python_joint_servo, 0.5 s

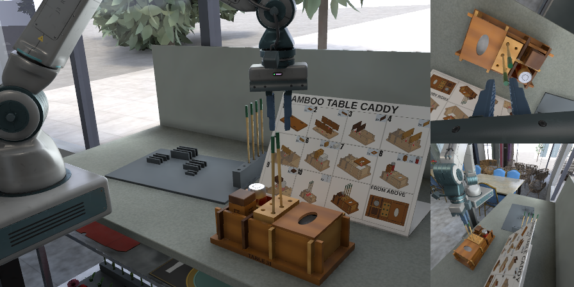R joints 35 31 -23 91 13 60 -92, 402 -420 1087, 0 0 -100, -52 86 0, 19. Torso joints 598. Base. Camera -325 -913 1345, 69 65 -32, 66 -75 -7
arm.servo_j([0.607, 0.550, -0.396, 1.594, 0.235, 1.042, -1.613])
arm.gripper.move(0.019)
torso.move(0.598)
base.move(0.000, 0.000, 0.000)

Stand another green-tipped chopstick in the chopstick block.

arm.servo_j([0.444, 0.511, -0.368, 1.594, 0.196, 1.077, -1.438])
